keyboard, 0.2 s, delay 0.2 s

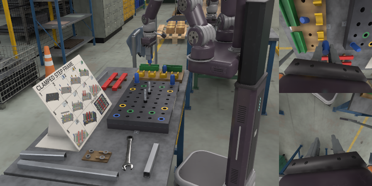R 455 464 1943, 0 100 0, -99 0 -13, 40. L 42 511 1674, 0 100 1, -43 1 -90, 24. Base. Camera 643, -1 40 91, 100 3 0

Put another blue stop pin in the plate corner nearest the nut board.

L> a14 f2 s47 q1 x10
